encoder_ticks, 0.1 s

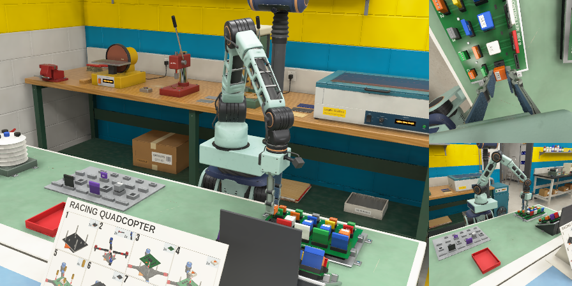R joints -30 27 18 108 -12 47 -36, 359 323 89, 0 -2 -100, 100 1 0, 27. Torso joints 371. Base. Camera 1628 828 744, -83 -47 -32, -50 87 2
1708,2359,2257,3277,1912,2586,1638,27,371,0,0,2048

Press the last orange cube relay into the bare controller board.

1706,2368,2256,3279,1909,2570,1642,0,371,0,0,2048
